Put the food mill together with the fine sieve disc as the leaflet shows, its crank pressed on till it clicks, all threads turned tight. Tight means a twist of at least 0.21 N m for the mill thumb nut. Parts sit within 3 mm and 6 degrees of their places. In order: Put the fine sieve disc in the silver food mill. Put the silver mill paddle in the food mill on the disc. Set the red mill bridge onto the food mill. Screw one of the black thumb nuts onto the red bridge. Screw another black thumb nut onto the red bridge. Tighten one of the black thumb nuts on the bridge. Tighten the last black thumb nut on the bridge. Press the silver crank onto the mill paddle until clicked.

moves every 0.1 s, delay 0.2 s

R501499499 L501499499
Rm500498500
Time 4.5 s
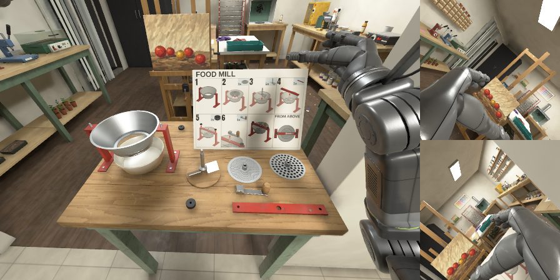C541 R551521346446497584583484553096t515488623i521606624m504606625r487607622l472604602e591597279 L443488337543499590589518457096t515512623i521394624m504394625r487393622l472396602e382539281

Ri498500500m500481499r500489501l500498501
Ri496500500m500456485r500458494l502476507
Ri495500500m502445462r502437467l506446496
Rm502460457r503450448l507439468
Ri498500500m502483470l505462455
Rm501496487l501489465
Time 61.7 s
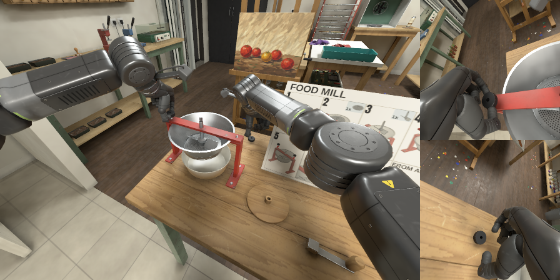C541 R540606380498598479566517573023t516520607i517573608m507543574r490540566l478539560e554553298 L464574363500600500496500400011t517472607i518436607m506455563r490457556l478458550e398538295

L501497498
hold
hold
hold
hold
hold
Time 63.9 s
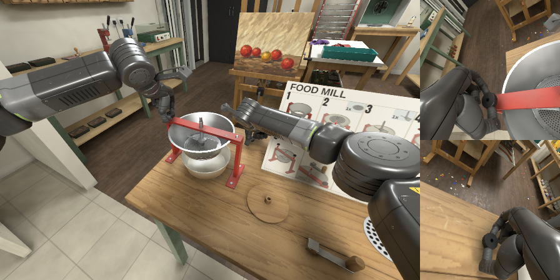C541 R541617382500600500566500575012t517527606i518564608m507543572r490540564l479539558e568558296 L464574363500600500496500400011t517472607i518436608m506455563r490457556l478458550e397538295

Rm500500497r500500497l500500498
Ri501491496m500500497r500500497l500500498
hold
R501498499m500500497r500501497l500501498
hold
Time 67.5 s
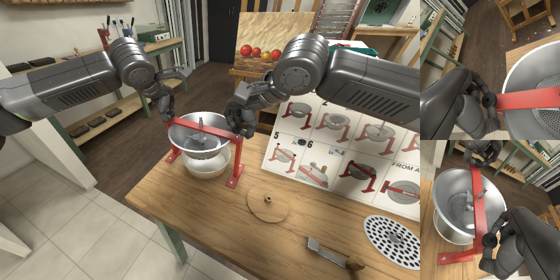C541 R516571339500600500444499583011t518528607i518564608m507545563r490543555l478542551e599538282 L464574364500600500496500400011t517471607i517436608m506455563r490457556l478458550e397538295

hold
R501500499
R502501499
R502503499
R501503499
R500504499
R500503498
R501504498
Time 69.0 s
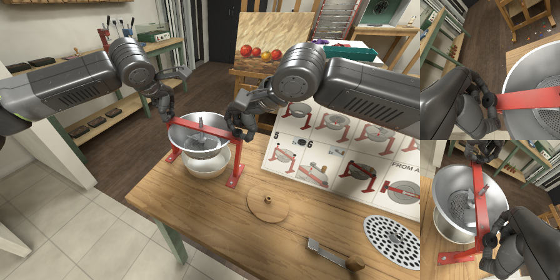C541 R517574339500600500444499583011t517528607i518564608m507545563r490543555l478542551e600539282 L464574364500600500496500400011t517471607i517436608m506455563r490457556l478458550e397538295

hold
R500499498500493500500t499504498i501492496 L500498499500492500500t500495498i501508496
R500499499500485500500t500502500i501497499 L500499499500485500500t500498500i500503499
R500499499500481500500t500499500i501500500 L500499499500481500500t500501500i500499500
R500500499500480500500t500502499i500498499m500499511r500497511l501497509 L500499499500480500500t501498499i501502499m500501512r500503510l501503509
R499500499500480500500t500505498i501494498m500499510r500497509l501497507 L500499499500480500500t502494498i501505498m500501510r500503509l501502508
R499500499500482500500t500509497i501491496m500500504r500499504l501499503 L501499499501482501500t502491497i501509497m500500504r500501504l500501504
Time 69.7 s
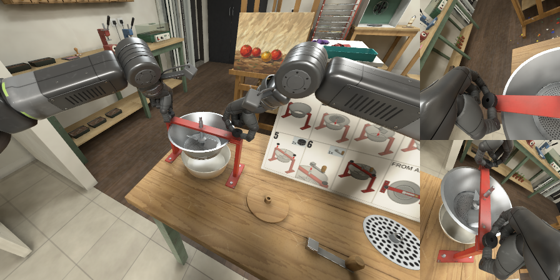C541 R517574339500600500431500573012t518528607i518565609m507545563r490543555l478542551e600542283 L464574364500600500513500401012t516472607i517435608m506455563r490457556l478458550e400537297

R500499499500493500500t500509497i502490496m500500497r500500497l501501497 L501499499501493501500t502490496i501509496m500500497r500500497l500500498
R500499499500508500500 L501499499500508500500r500500497l501500498
R500499498500527500500m500500497r500500497l501501498e501484496 L500499500499527500500m500500497r500500497l501499498e483505491
R500499498500541500500m500500497r500501497l500500498 L500499500499541500500t504491497m500500497r500500497l501499498
R501499498500550500500 L500498500500550500500
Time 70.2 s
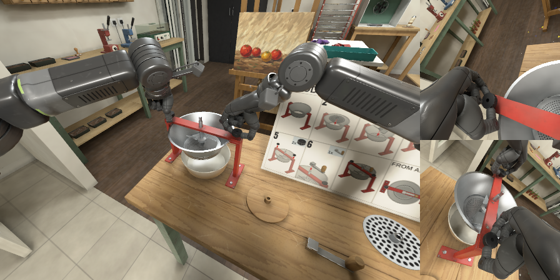C541 R516574339500600500420500561010t519528607i518564608m507543569r490540561l479540555e599544284 L464574364500600500529500404010t515472606i518436608m506456569r490460561l479461556e403536299

R500499498500554500500m500500497r500501497l500500498 L501499500500553499500m500500497r500499498l500500498
R500499498500554500500e469473509 L502498500501554500500e489514495
R500499499501553499500 L502498500501553500500
R500499499500553499500i501492496m500501499r500501499l500501499 L502498500501553500500m500499498r499499498l500499499
R500499499500555499500 L502499499500554500500e521520519
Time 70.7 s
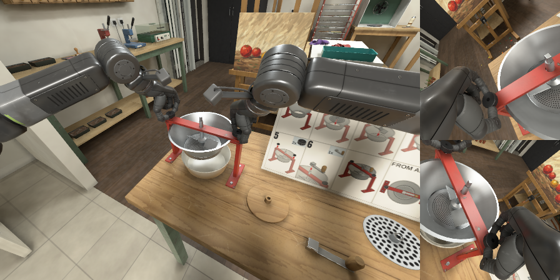C541 R517574339499600499491501600010t516528607i518564608m507543564r490542557l478540552e593532284 L464574364500600499449499414010t518471607i518436608m506456564r490459558l479460553e394543294

R500499499500554499500e450484510 L502499499500554500500
R500499499500552499500e447475503 L502499498500553500500
R500499499500546499500t502506498i501495498e451473497 L502498498501547500500t500495498i501505498r500499500
R500498499500533499500t500501500i500499500e462479495 L501498498501533500500t500499500i500501500r500499500
R501498500500518500500t500499500i500501500e477487496 L500498498501517500500t500501500i500499500r500501500
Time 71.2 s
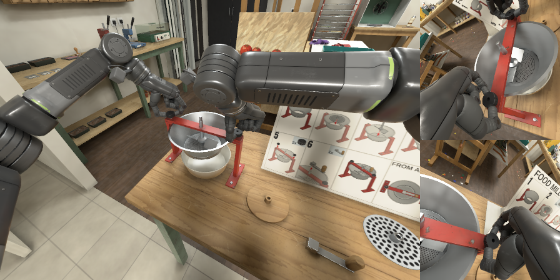C541 R517574338500600500574501568011t516528607i518564608m507544563r490542556l478541551e570523289 L465574365500600499401500489011t518471607i517435608m506455563r490458556l478459552e404549302

R501499500500502500500t500498500i500501500 L500499498500501501500t500502500r500501500
R501499500500486500500t501497500i500501500 L500499498500485501500t500503500i500499499
R501499499499468500500t501497500i500502500 L500499499500468501500t500503500i500499499
R502499499499455501500t500494501i499506499m500499503r500499502l500499501 L499499499501455500500t499505500i499495499m500501503r500501502l500501502
R502499499500449501500t500496499m500500506r500499504l500499503 L499499498501448500500i499495500m500501506r500501504
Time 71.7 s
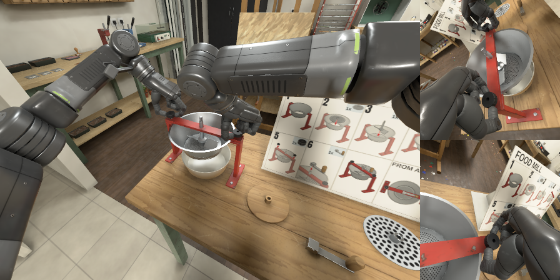C541 R516574338500600500587500550014t515526607i517566608m507544563r490542556l478541551e562516286 L465574365500600500401500511014t518473607i517433608m506455563r490459556l478459552e410549305

R502499499500447501500t501498499m500499507r500497505 L500498498501446499500l500501505e470491479
R501499499500447500500t501501499i500501500m500500506r500499506l501499505 L501498498500447499500i500499500m500500506r500500506
R501498500500448500500m500500505l501499504 L500498498500448499500i500501500m500500506l500500502
R501499500500448501500r500501503l500500503 L500499498500448500500r500500504l501500502
R501499500500448501500r500500502l500500502e534528493 L500498499500447500500m500500503
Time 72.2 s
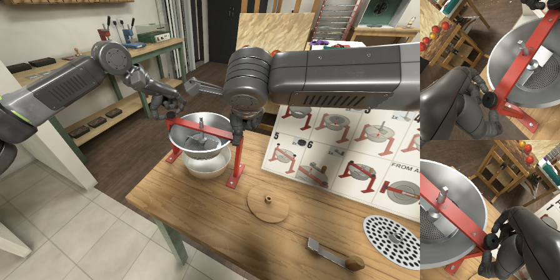C540 R517574339500600499519501598021t516522606i517572607m507543571r490540562l478540555e585520283 L464574365499600500427500432021t517478607i517427608m506456569r490460561l478460556e394547295

R501500500500449501500t501505500i501495500r500500502l500500502 L501498498500448500500t500494500i501505500r500500502l501501503e519482510
R500499501500449501500t501510500i501490500 L501499498501449500500t500490500
R500498501500457501500t500502499i500498499 L501497498501457500500i500505500
R500499500501471501500t500503498i500498498m500500498r500500498l501500498 L501499498500470500500t500503499i501505500
Rt500505497i501496497m500500497r500500497 Li500501500
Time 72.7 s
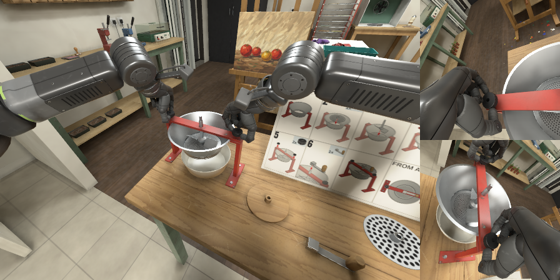C541 R516574339501600499434501575014t517526607i517567608m507544574r490540566l478539559e599533280 L464574364500600500509500400014t517474607i517432608m506456574r490460566l479461559e399539297

R500499499500502500500i501496499m500500497l501501497 L500499500499502500500t501501498i500503498m500500499r500500499l500500499
R500499498500518500500m500500497r500500497e499485496 L500499499499519500500t501495498i501504497m500500497r500500497l500500497
R500499498500535499500i500497499m500500497r500500497l500500498 L500499499500535500500t501494498i501506497l501500497
R500499498500546499500t500502500i500499500m500500497r500500497l500500498 L500498499500546500500t500498499i500502499m500500497r500500497e476512487
R499499498500551500500t500502499i500498499m500500497r500500497l500500498 L499498500500550500500i500503499m500500497r500500497l501499497
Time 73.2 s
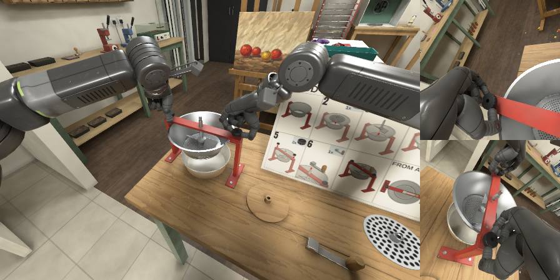C541 R516574339500600500423500564012t518528605i518566606m507544570r490540563l479540556e600536281 L464574364500600500524500403014t517475606i518435607m506456573r490460565l479461559e402538298

R499499498500552500500t501504499m500500497l500501498 L500498501500552500500t499498500i501504499m500500497r500500497
R499499499500552500500t501504498i500497498m500500497r500501497l500501498 L501499500500552499500t499497500i501506498m500500497r500500497l500500498
R500499499500553499500m500500497l500501498e456476510 L502499500500553499500t499496499i501506497m500500497r500500497l500500498e503512505
R500499500500553499500t502507498i501493499m500501498l500501498 L502499500500552499500m500500497l500500498
R500498500500555499500i501494499m500501498r499501499 L502499500501554500500t501494498i502509497m500500497r500499497l500499498
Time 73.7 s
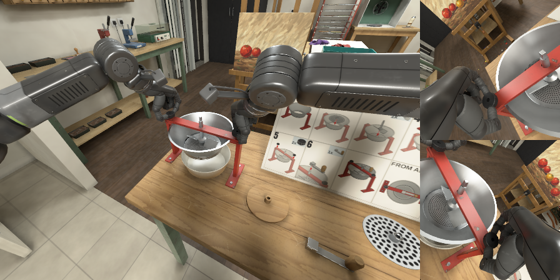C541 R517574339499600499498501600011t517528606i518565606m507544565r490541559l479541553e590522281 L464574365499600500442499418011t517472606i518435607m506456568r490460561l479460554e394545295

R500498500500554499500e447493512 L502499500501554500500i502510497m500500497
R500499500500552499500r500501499 L502499499501552500500m500499498l500499499
R500499500500541499500t503508497r500501499 L501499498500541500500t500495498i501509496r499499499l500499499
R500499500500528499500 L501499498500527500500t500497499i501507497m500499499
R501499500500515499500 L500499499500514500500t500496498r500499499
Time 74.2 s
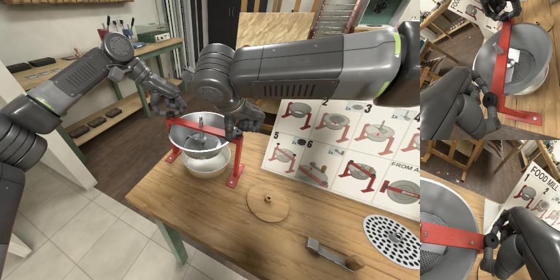C541 R517574338499600500578501563011t516528606i518564607m507545563r490542557l478542551e567516286 L465574365500600500400500496011t518471606i518435608m506456563r490459557l479459552e406549303

R501499500 Lt500495498i501509496r500498499
hold
Li502509496
hold
R501499499500500500500
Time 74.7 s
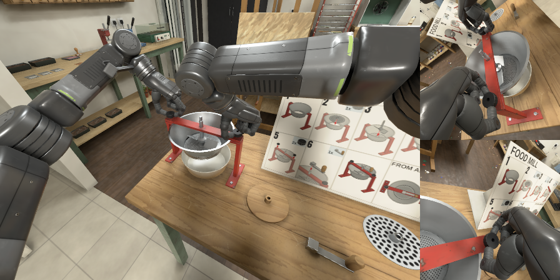C541 R516574338500600500592500540011t516529606i518565607m507545563r490543556l478542551e560517288 L465574365501600500402501522011t517471606i517435608m506455563r490457556l478459551e414549307

hold
hold
hold
R501499500499494500500t502505498i500496498 L500499499501493500500t501496498i501507497
R501499501499486500500t501502499i500498499 L499500499501485501500t500499499i500503499
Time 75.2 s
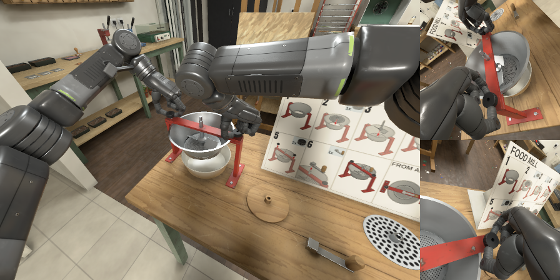C541 R516574338500600501592500540011t517529606i518565607m507545563r490543556l478542551e560517287 L465574365500600499402501522011t517471606i518435608m506455563r490457556l478459551e414549307

R502499501499472500500t500499500i500501500 L499500499501471501500t500501500i500499500
R502499502500459500500t499498500e535497492 L499501499500458500500t500502500i500499500
R502499501500450500500t499498500i500501500 L499500499500449500500t500503500i500498500
R502499500500447500500t499498500i500502500 L499500499501446500500t500503500i500498500e467493478
R503500500500446500500t499496500i500504500m500500502r500499501l500499501 L500499499501445500500t499505500i499495499m500501502r500501501l500501501
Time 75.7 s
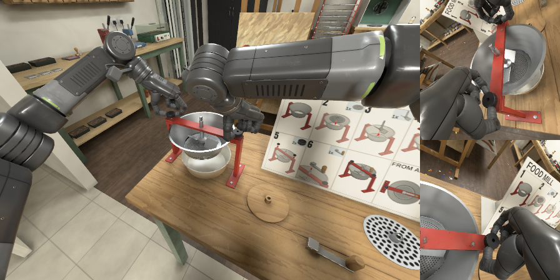C541 R516574339500600500572500569014t517527606i517567607m507545563r490543556l478542551e569516286 L465574365500600500401500487013t517472606i518433608m506455563r490457556l478459551e404550302

R503499499500446500500t500495500m500499506r500497503l500500503 L501498497501447499500t500504500m500501506r500501502l501502503
R502499499500446500500i499503500m500498507r500498506l500499503e542523490 L501498497501448499500i499497499m500502507r500502506l501502505
R501499500500447500500t500499500m500499507l501497504 L500498498501448500500m500501507r500501504e506485502
R501499500500448501500t501505500i500496501m499500506r500500507l501498506 L500498499500448500500t501496500i500504500m500500506r500501507l500500506
R501498500500448501500t501510500i501493501 L501497498500448500500t501491500i501510500l500500504e524480512
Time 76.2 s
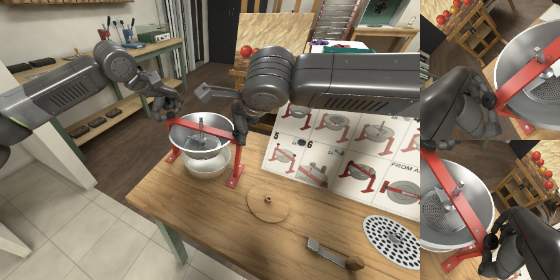C541 R517574339501600499488501599021t516521606i517571607m507543568r490540559l478541553e592523281 L464574364500600500451500413021t516478606i517428607m506457568r490458559l479461554e394545295

R501499500500453501500t501504500i500499500 L501499498500453500500t500498500i500501500
R500499500501466501500t500502499i500498499m500500499r500501499l500501500 L501498498501466500500t500498499i500502499m500500499r500500499l500500499
R500500500500482501500t500504497i501496497m500500497r500500497l500500497 L501499499500482500500t501496498i501503498m500500497r500500497l501500497
R499500499500498500500t500505497i501494497l501500497 L500499499500498500500t501494498i501505498
R500499498500513500500t500502499i500497499m500500497r500500497l501501497 L500499499499513500500t502492498i501506498m500500497r500500497l501499497
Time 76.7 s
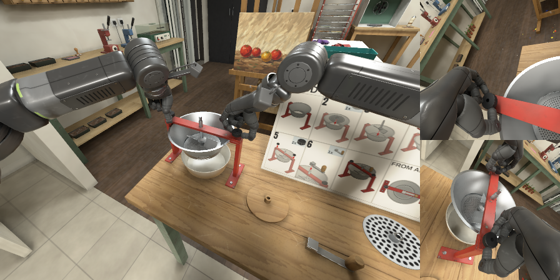C541 R516574339500600500423500564014t518527607i517568608m506543574r490540566l479539559e599537282 L464574364500600500525500403015t516474606i517433607m506457574r490460565l479461559e403538299

R500498498500530500500t500502500i500498500m501500497r500500497l501501498 L500499500499530500500t502492498m500500497r500500497
R500498498500543500500t501503500i500497500m501500497r500500497l500500498e493469493 L500499500499543500500t501492498i501505499m500500497l500500498
R500499497500550500500t501504499m500500497r500500497l500500498 L500499501500551500500i501505499m500500497r500500497l500500498
R499499498500552499500t502505499i501496499m500500497l500500498 L500499501500553500500m500500497l500500498e484513491
R499499499500553499500t502505498i501495498m500500497r500501497l500501498 L500499501500553499500t500492497i501507497m500500497r500499497l500499498
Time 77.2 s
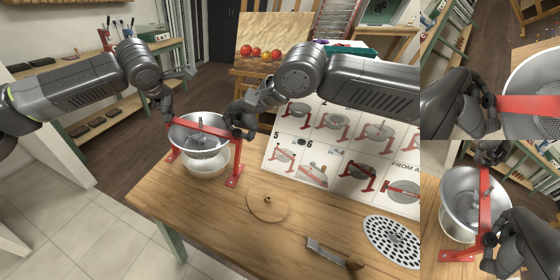C541 R517574339500600499442500582012t516528606i517566607m507543568r490540561l479540555e599531280 L464574364500600500499500400011t518472606i518435606m506457568r490460560l479460555e398541297

R499499499501553499500t502506498i501494498m500500497l500501498 L501499501500552499500m500500497l500499498
R499499499501554500500m500501498e453481511 L501499501500553499500m500499498
R499499500500554499500r500501499l500501499 L501499501500554499500i501506498r499499499l500499499e521515517
R499499500500554499500i501495498m500501499 L502499501500554499500
R499499500500553499500r499501499 L502499500500553499500
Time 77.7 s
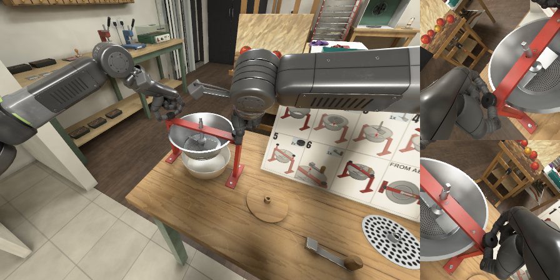C540 R517575339499600500529501596011t516528606i518565607m507544564r490541557l478541552e583518283 L464575365499600500420499439010t518471606i518435607m507456564r490459557l478459552e395548297

R499499501500545499500t502504499i501497499e457502509 L502499500500545499500t499496499i500504499
R500499501500532499500t501500500i500499500r500499500 L502499500499532500500t499500500i500501500
R500499501500516499500t501499500i500501500m500500501 L501499499499516500500t500501500i500499500
R501499501500500500500t501498499i500501499 L501499499500500500500t500502500r501500500
R501499501500484500500t501497499i500502499 L500499499500483500500t500503500i500498500
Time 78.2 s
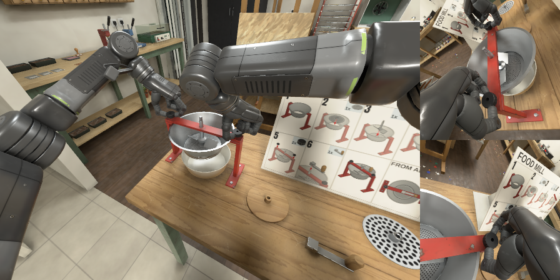C541 R517574338500600500589500546012t515528607i518566608m507545563r490542557l478542551e562516287 L465574365500600501401500515011t518471606i517434607m506456563r490458556l478458551e412550306

R501499500500467500500t501497500i500502500 L499499499500466501500t499503500i500498500
R502499499500455500500t501495500i499504500m500499503r500500503l501498502e538497491 L499498498500454500500t499504500i499495500m500501504r500502502l501502502
R502498499500449500500m500499507r500499504l500499503 L500498497500449500500i499496500m500500506r500502506l500501503
R502498499500447500500t501499500m500499507l500499504 L501498497500447499500t499502500m500500506l501503504e472493481
R502499500500446501500m500500506r500500505l500499503 L501499498500447499500i500499500m500500506l500501505
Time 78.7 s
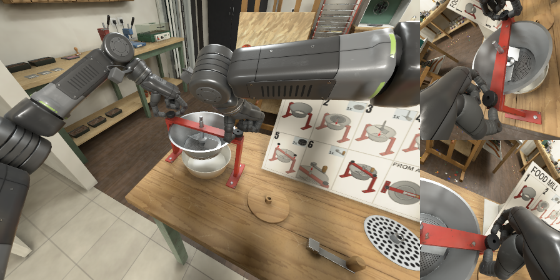C541 R517574338500600500567500575018t515524606i517569607m506544564r490541557l478541552e571515284 L465575365499600500402499478017t518475606i517431607m506456564r491459557l478459552e403551301

R502500500500448501500m500500504l500500502e544521491 L501498498500448499500i500501500m500500505r500500502
R501499500500449501500r500501503l500500502 L500498498500448500500i500501500r500500502l500499503
R500499500500449501500r500500503l501499504 L500498498500448500500r499500503l500500502
R500500500500449501500t501506501i500496501m500500501 L500499498500449500500t501495500i501505500
R501500501500451500500t501510501 L501499499500450500500i501510500e525485514
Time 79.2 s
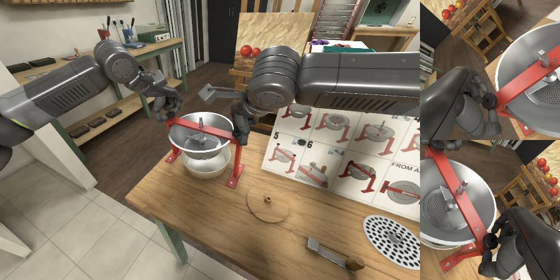C541 R517574339501600500481500598020t516522606i517571607m506543573r490540564l478540556e593523280 L464575364500600500458500409020t517477606i517428607m506456574r491460563l478461558e394546295

R501499500500459500500t501504500i501495500 L501499499500458500500i501505500
R500499500500471501500t500496500i501495500e501517505 L501498498500471500500t500503500i501505500
R500499500t499496499i500497500 Lt500500499i500501499l501500500
R500499499500502500500t499500499i500497499m500500499r500500499l500500499 L501499499500501501500t501496498i500504498m500500497r500499498l501499498
R500499497500518499500t500505498i501496497m500500497r500500497l500500498 L500499499500518501500t501493498i501505497r500500497
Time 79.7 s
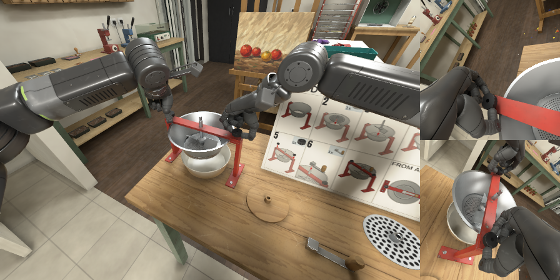C541 R516574339500600500421500562012t518528607i517567608m506543574r490540566l479539560e599537282 L464574364500600501528500404014t517474607i518435608m506456574r490460565l478461559e403540300

R501499497500534499500t500506498i501495497l501500497 L500498499500534500500t501497499i501502499m500500497l501500497
R501499498500544500500m500500497r500500497 L500499500499544500500t500497499i501504498m500500497r500500497l501500498
R501498498501549500500t501504499i501494498m500500497r500500497l501500497e482467497 L500499500500549500500t499497499m500500497r500500497l501500498e479513488
R501498498501552500500m500500497r500500497 L500499501500552500500t499496498i500505497m500500497l500500498
R500498498501552500500t501507498i501492497m500500497r500500497l500500498 L500498501500552499500t499496498i501506497m500500497r500499497l500500498
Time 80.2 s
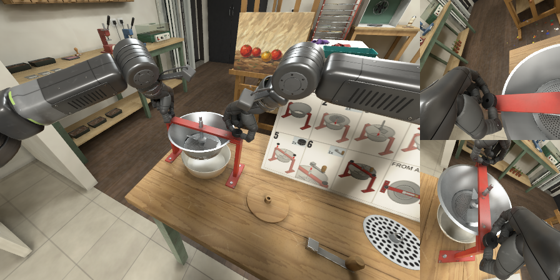C541 R517574339500600499439501579011t516528606i518564607m507543572r490540564l479539557e598530280 L464574364500600500503500400013t518473606i518436607m507456571r490460563l479461557e398543297

R500499499500553500500t501507498i501491497m500500497r500500497l500500498e457476509 L501499501500552499500m500500497l500500498
R500499499500553499500m500500497l500500498 L501498501500553499500t499494498i501509497m500500497r500499497l500499498
R500498499500554499500t502507497m500500497r499501497l500501498 L502498501500554500500m500500497r500499498l500499498
R500499499500553499500e449494512 L502499500500554499500e532503521
R500499500500552499500m500501498l500501499 L502499500500552499500
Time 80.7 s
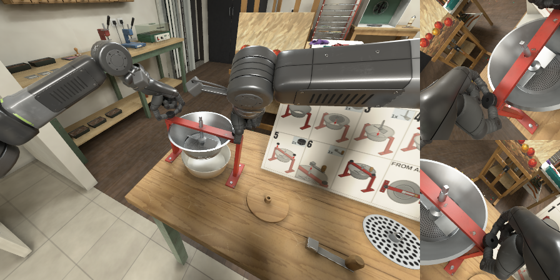C541 R517574339500600500533501594010t516528607i518564608m507544566r491540559l479539553e581516282 L464574365499600500418499442011t519472606i518435607m507456565r490459558l478460553e396550297

R500499500500543499500 L501498499500543499500m500499499r500499499l500499499
R500499500500529500500r500502499l500501499 L501499499499529500500
R501499500500516500500 L501499499499516500500
hold
hold
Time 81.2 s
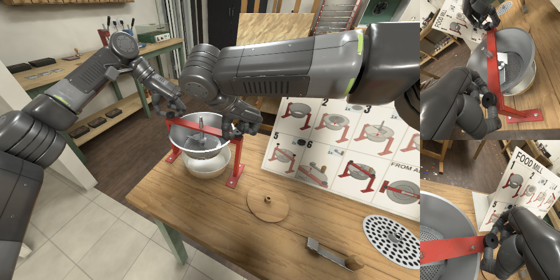C541 R517574339500600500589500545011t516528607i518564608m507545563r490541557l478540552e561516287 L465575365500600501401500516011t519471606i518436608m507455563r490458556l478458551e412550306

R501499499500500500500
hold
hold
hold
hold
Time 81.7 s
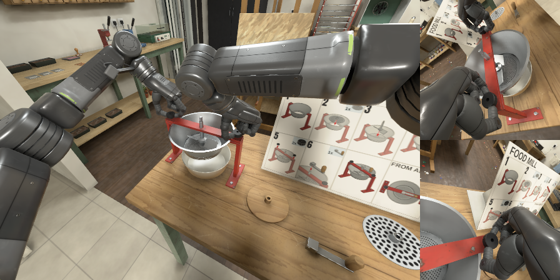C541 R517574338501600501592499540011t516528607i518564608m507545563r490542556l478541551e560517287 L465575365500600500402500521011t519471606i518436608m507455562r490458556l478458551e414550307

R501499499500500500500
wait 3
R501499499500500500500
hold
hold
Lt498495497i502509496r500499499
R501499499500499500500t501505498i501494497l500501500 Lt498496498i501507497r500499500
R501499501498494501500t500502499i500498499l500501500 L500499499500494500500t499499499i500503499
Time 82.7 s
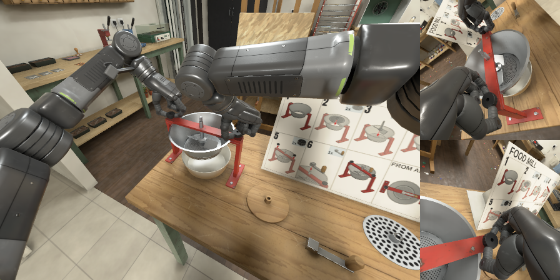C541 R517574338501600502592499540011t517528606i518564608m507545563r490542556l478541551e560516287 L465575365500600500402500521011t519471606i518436608m507455562r490458556l478458551e414550307

R501499502498487501500t500499500i500501500l500499500 L500499499500486500500t500501500i500499500r500501500
R501500501499473501500t500498500i500501500l500499500 L499499499500472500500t500502500i500499500r500501500
R501500501500459500500t500498500i500501500 L499499500499459500500t500502500i500499500
R502500500500450500500t500498500i500502500e544500490 L499499499500450500500t500503500i500498500e462499478
R502500499500446500500t498495499i499506499m500500502r500499501l501500501 L499499498500446500500t499505500i499495499m500501502r500500502l500501501
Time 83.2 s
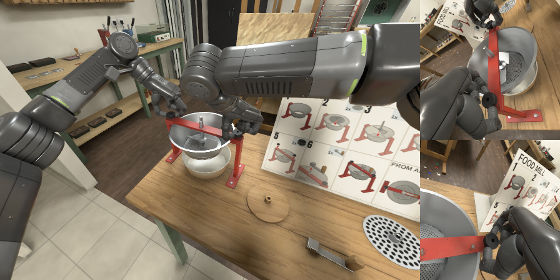C541 R517574339500600500586500551013t517527607i517565608m507545563r490542556l478541551e565516287 L465574365500600501400500509013t518472606i517434608m507455562r490458556l478458551e408551304

R502499498500446501500t498494499m500499505r500499504l501498503 L500498497500446500500t499504500m500501506r500501502
R501499499500447501500m500500506l501499505e547518489 L501498497500447499500t499502500r500501505l501502505
R501499500500447501500t501500500i500501500m500500506r500499507 L501499498500448499500m500500506l501501504
R500499500500447501500m500500506l500500502 L500499498500448499500m500500506e506484502
R500499500500448501500t501502500i501496500r500499505l500500504 L500498498500448500500t500496500i501504500m500500506r500501505l500501505
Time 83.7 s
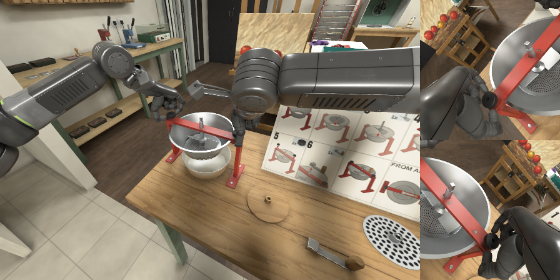C541 R517575339500600499507500600023t516520606i517572608m507544568r490541560l478539554e588520282 L464575365499600500436500423021t517478606i517428607m507456567r490459559l478460553e394548295

R501499500500451501500t501507500i501491500 L501498498500450500500t500491500i501509500
R501499499500455501500t500508501i500497500 L501499498500454500500t500498500i500501500m500500501l500500503
R500499500501466501500t500503500i500499499r500500499l501500500e503520505 L501498499500466500500i500501500
R500499499501479500500t500503499i501497498m500500497r500500497l501500498 L501498499500480501500t500503500i500501500
R499499498500496500500t500505497i501493497 L500499499500496501500t501498499i501506499m500500498r500499499l501500499
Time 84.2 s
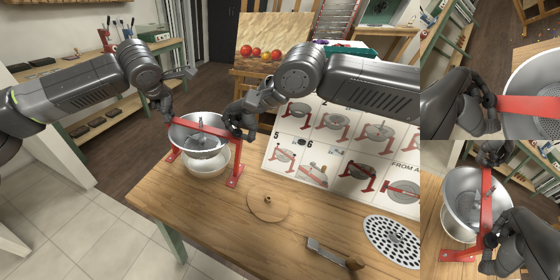C541 R517574339500600499433501575015t517525606i517566608m507544574r490540566l478539559e600534281 L464574364500600500510500401013t517473606i517434607m507456574r491460565l478461560e401542299

R500499498500511500500m500500497r500500497l501500497 L500500499500511500500t501494498i501507498m500500497r500500497l501500497
R500498498500528500500t501504499i501495499m500500497r500500497 L500499499499528500500m500500497e483505491
R500498498500541500500t502505499i501495499m500500497r500500497l500500498 L500499499499541500500t500494498i501506498m500500497r500500497l501500497
R500498497500548500500t502506498i501494498m500500497r500500497l500500498 L499498500500548500500t500493498i501507498m500500497r500500497l501500497
R500499497501551499500i501493497m500500497r500500497l500500498e475466500 L500499500500551499500m500500497
